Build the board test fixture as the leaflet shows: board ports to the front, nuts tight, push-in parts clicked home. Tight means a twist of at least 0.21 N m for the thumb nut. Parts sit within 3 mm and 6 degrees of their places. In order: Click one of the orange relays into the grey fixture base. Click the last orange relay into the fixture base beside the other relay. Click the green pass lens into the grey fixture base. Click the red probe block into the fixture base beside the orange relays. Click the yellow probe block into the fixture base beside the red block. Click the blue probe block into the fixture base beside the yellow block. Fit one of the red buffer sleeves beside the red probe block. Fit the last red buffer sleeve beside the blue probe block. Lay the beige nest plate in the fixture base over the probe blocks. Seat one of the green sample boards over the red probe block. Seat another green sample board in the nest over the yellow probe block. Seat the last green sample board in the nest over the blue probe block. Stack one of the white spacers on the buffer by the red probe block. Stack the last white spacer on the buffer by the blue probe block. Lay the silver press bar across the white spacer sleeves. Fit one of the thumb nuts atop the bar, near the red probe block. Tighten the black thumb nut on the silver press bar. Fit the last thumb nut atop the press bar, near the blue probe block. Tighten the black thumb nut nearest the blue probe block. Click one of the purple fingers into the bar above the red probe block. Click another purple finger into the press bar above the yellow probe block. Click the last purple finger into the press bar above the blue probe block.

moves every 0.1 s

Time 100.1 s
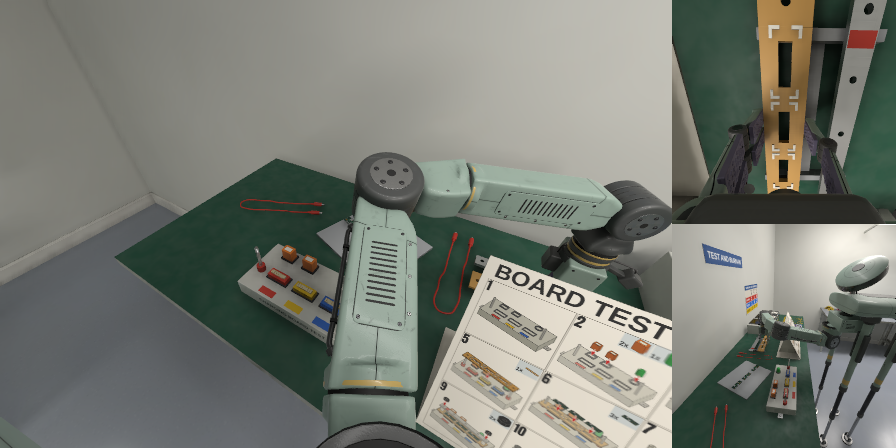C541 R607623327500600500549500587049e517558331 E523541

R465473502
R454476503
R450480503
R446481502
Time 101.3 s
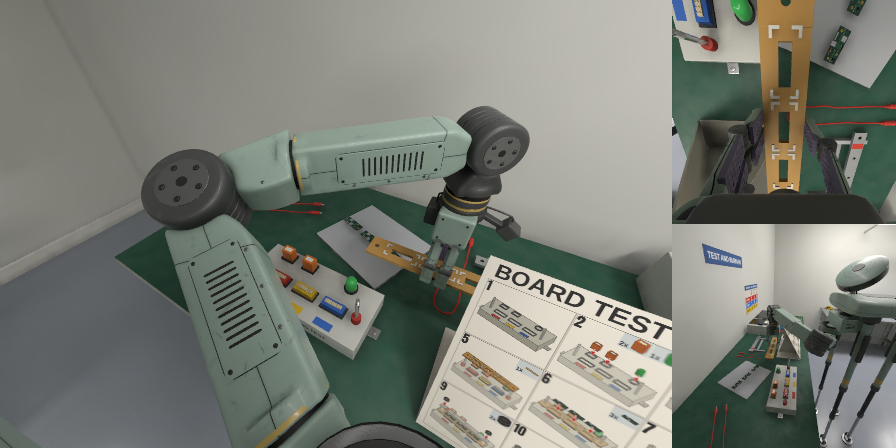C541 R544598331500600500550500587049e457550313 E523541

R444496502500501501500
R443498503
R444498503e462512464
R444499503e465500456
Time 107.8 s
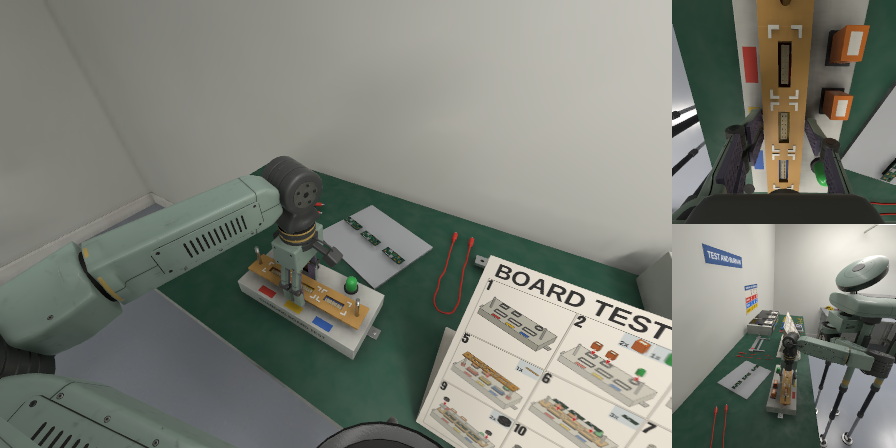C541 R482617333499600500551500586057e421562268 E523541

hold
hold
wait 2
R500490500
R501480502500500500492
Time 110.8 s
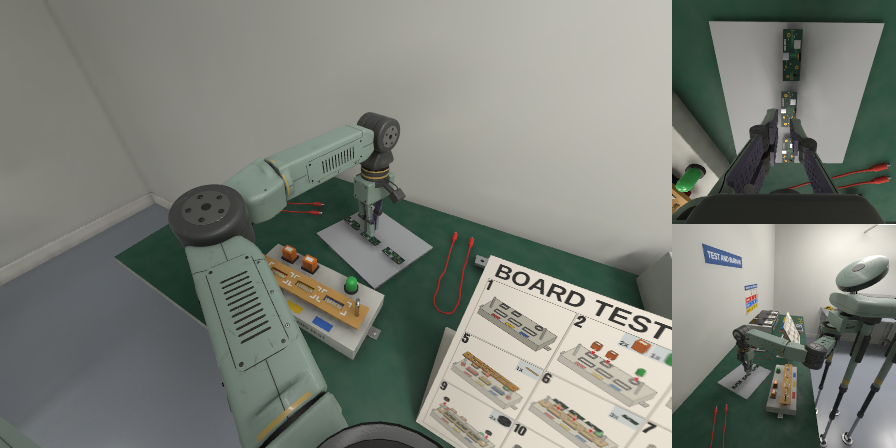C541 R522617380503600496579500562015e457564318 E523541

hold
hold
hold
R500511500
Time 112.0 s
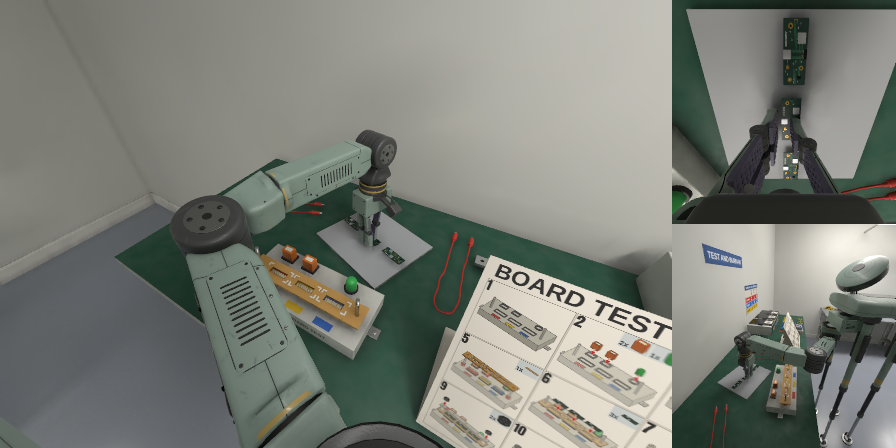C541 R522626380503600496579499561015e456569318 E523541

hold
hold
hold
hold
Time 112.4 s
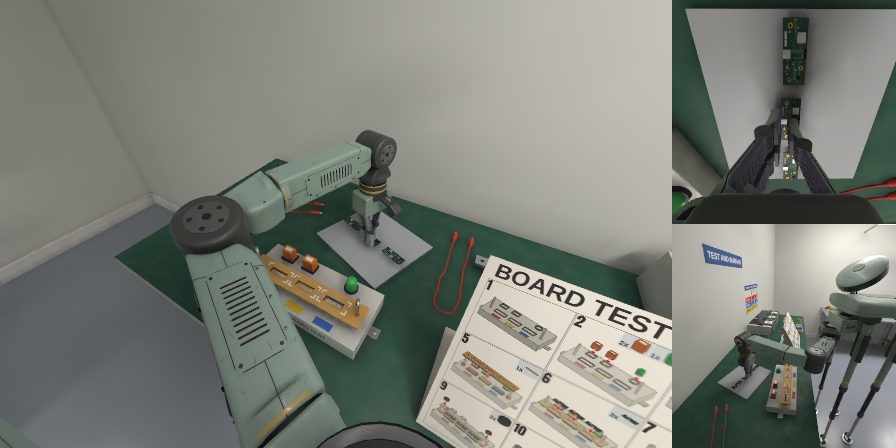C541 R522626380503600497579499561007e456569318 E523541

hold
hold
hold
hold
R497491498
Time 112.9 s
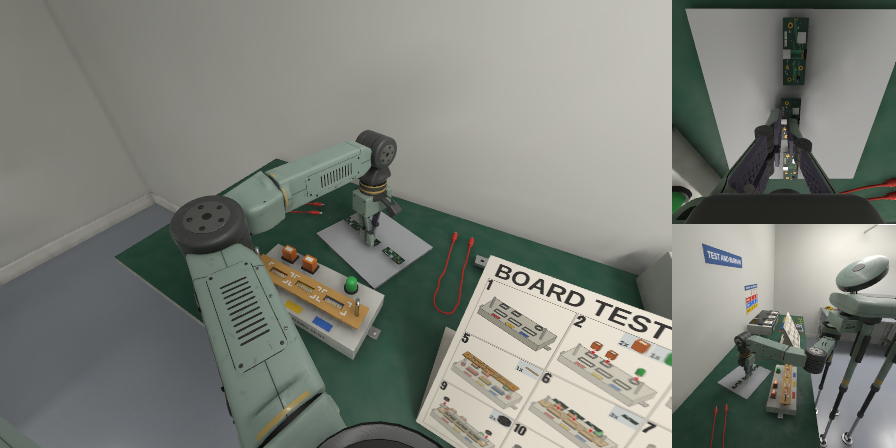C541 R522626380503600496579500561006e456569318 E523541

R492480495499499500500
R481473487500496500500
R470474478500494500500
R462477473500492500500
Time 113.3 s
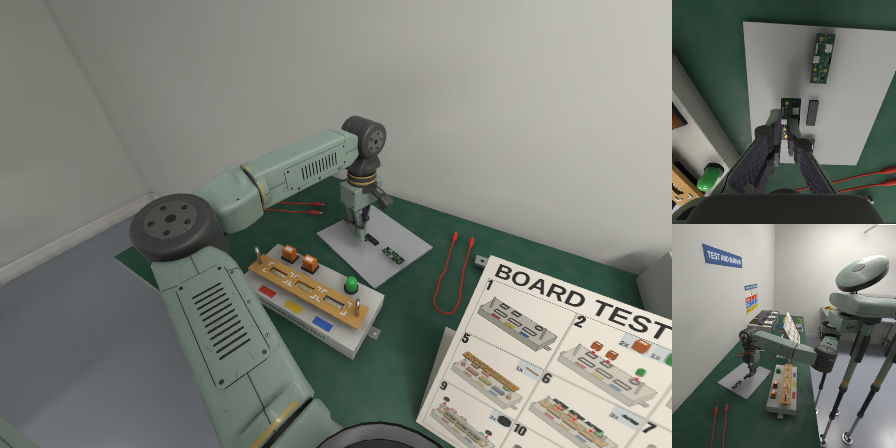C541 R513616373504600497575499566006e449564312 E523541

R459480471499492500500
R458482470499491500500
R458484470499492500500
R455489469499491500500
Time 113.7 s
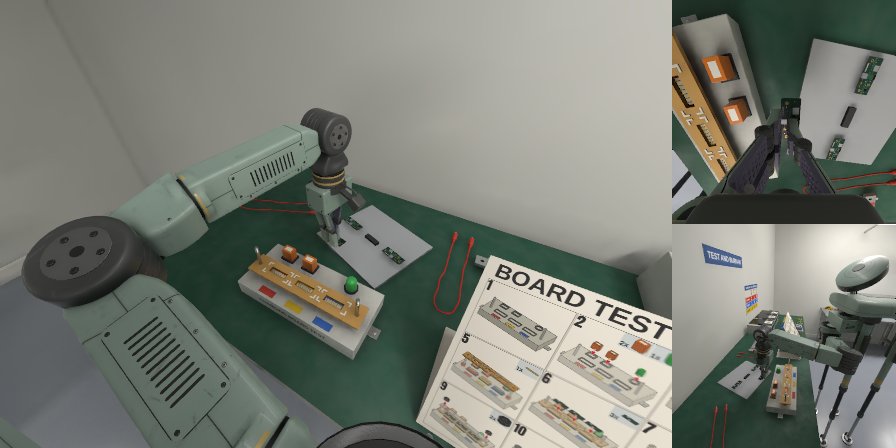C541 R495609360504600498567499574006e435560296 E523541

R455495468499491500500
R455498468499491500500e475498453
R456499468499492500500
R457501469499492500500
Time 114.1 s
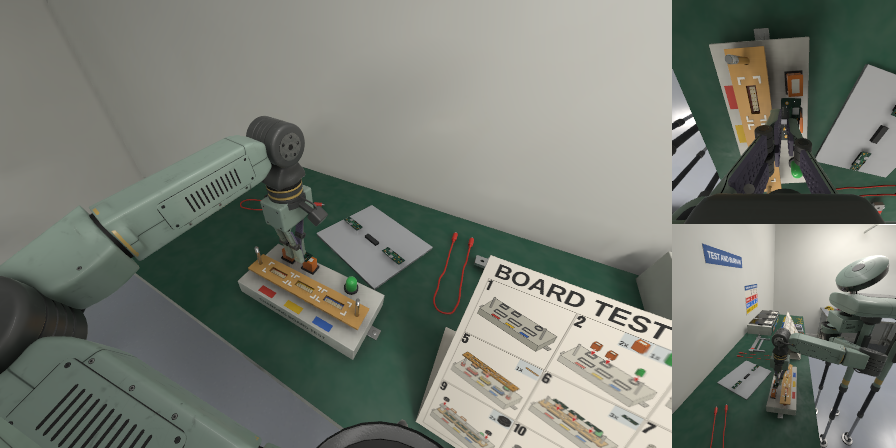C541 R476608347505600498557499582006e424560276 E523541

R463505474499493500500
R475511483
R489514492499498501500
R497511498
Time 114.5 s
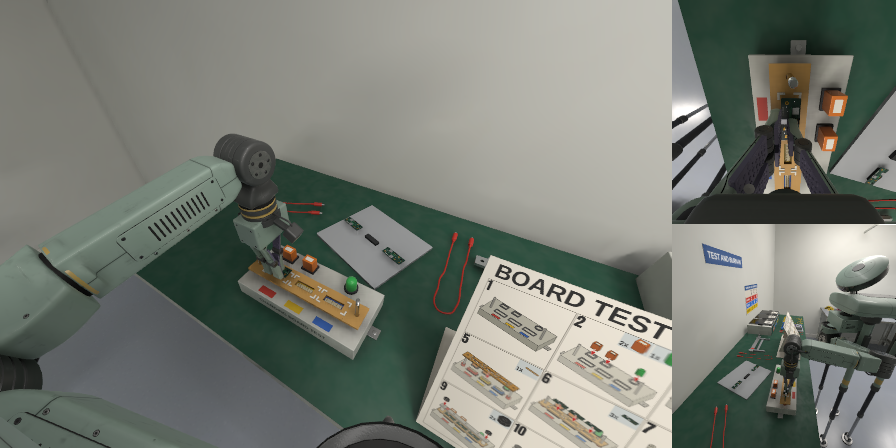C541 R467612340504600497552500586006e420563264 E523541

hold
hold
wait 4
R499502500
R499505501500499500500
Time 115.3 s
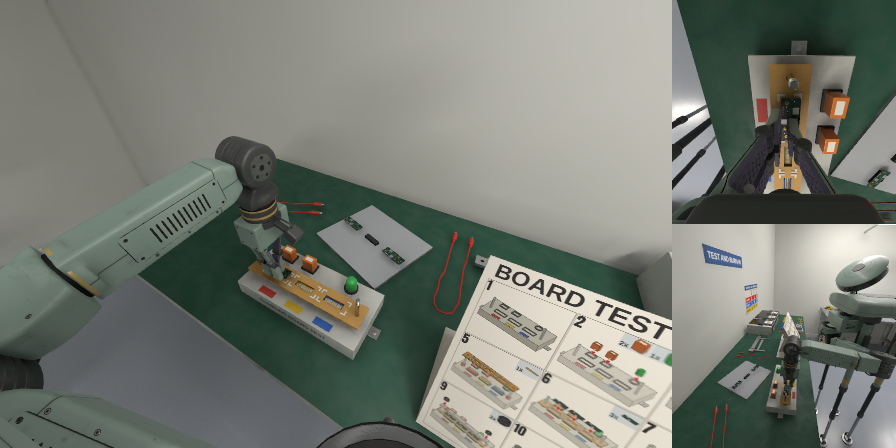C541 R467613341504600497552500586006e420563264 E523541

R500506501
R500505500
R500502497
R500502494
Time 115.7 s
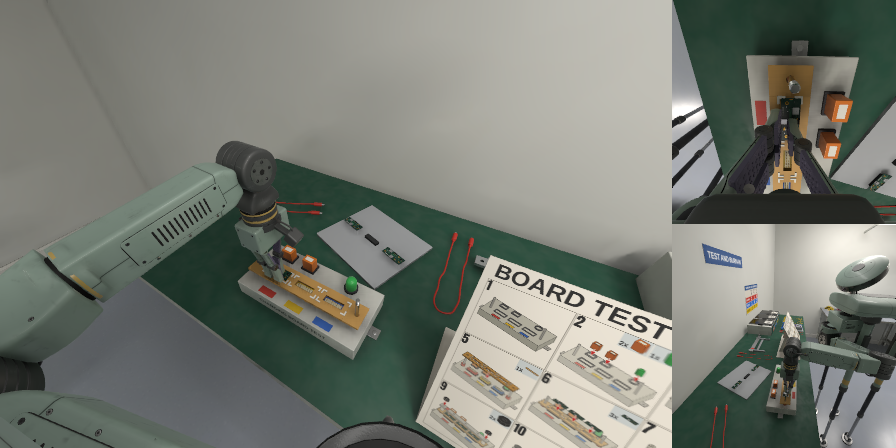C541 R467615341504600498551500586006e420564264 E523541

R500502497
R500501500
hold
hold
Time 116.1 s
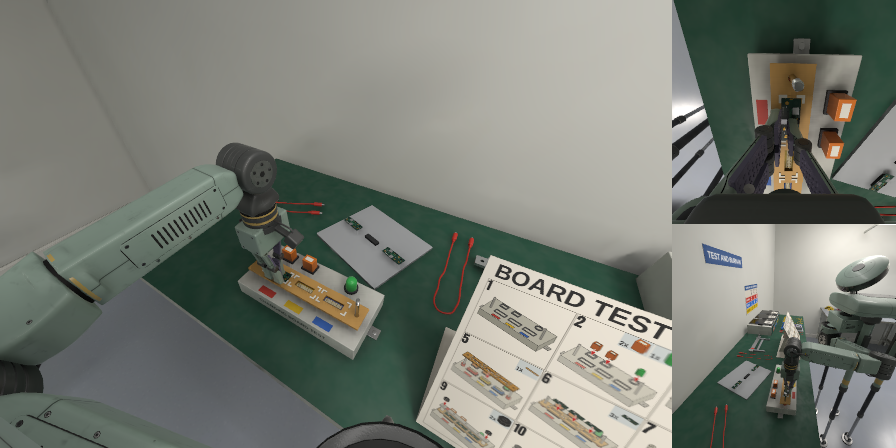C541 R467615340504600498551500586006e420564264 E523541

R500501500500500500510
R500501500500500500509
hold
R500501501
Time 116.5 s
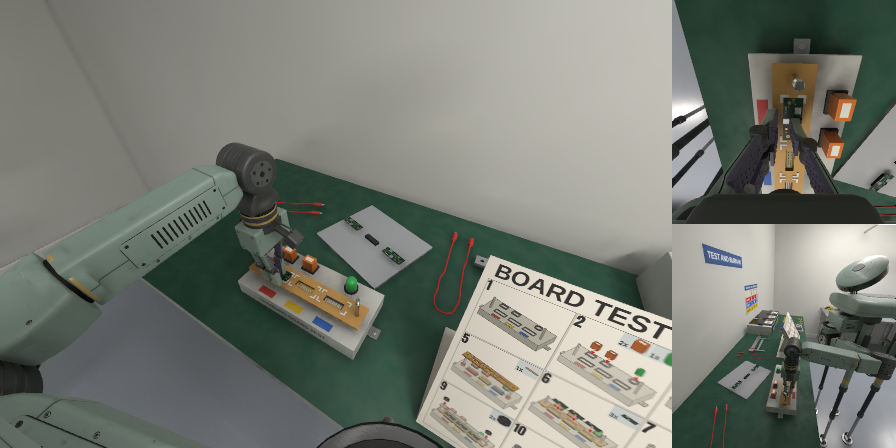C541 R467615340504600498551500586016e420564264 E523541

hold
hold
hold
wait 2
R503490501
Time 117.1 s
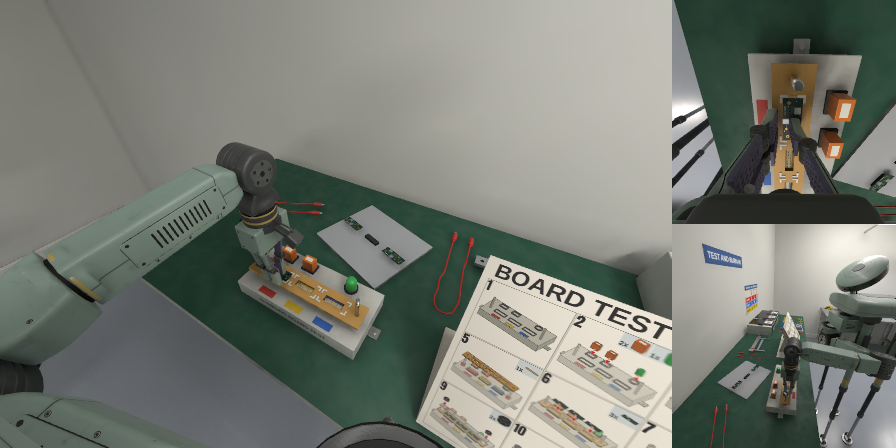C541 R467615340504600497551500586015e420564264 E523541

R509481503500501500500
R524481509500504500500
R539489514500507500500
R549495517499508500500
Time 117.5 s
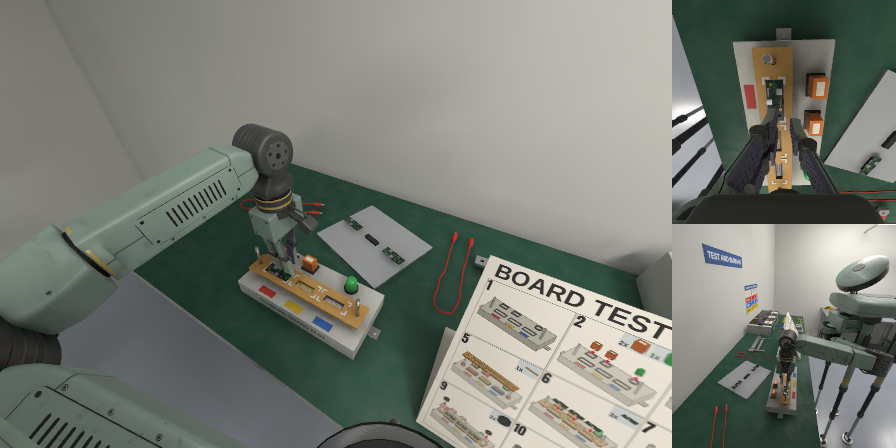C541 R476608343504600497555500583016e423560272 E523541

R552499517499508500500
R552500517500508500500
R552501518501508500500
R551504518500508500500
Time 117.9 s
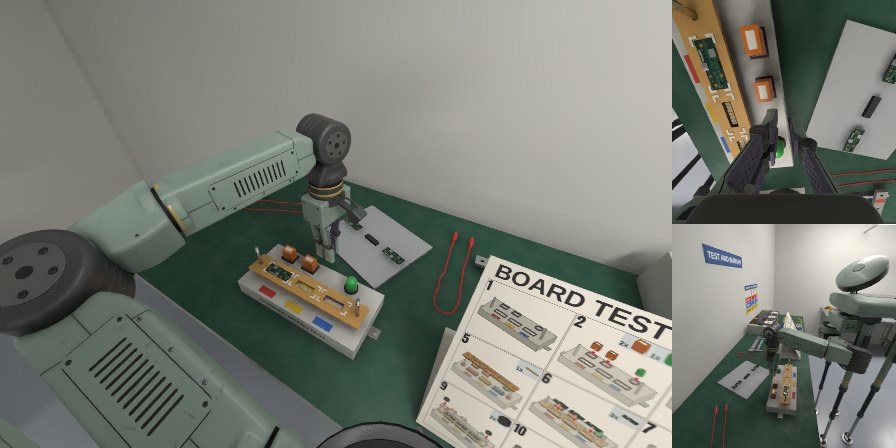C541 R499608351503600496565501576016e433557291 E523541

R550509517500508499500
R550512517501508499500
R549515516501508499500
R547515516501508499500
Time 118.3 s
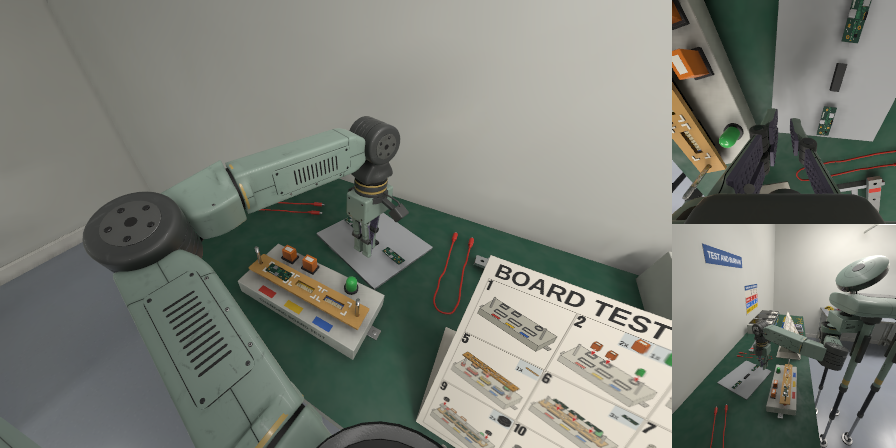C541 R520613358503600495574501568016e446559307 E523541

R543514514501507499500
R532510511501505500500
R522507507501504500500
R510504504
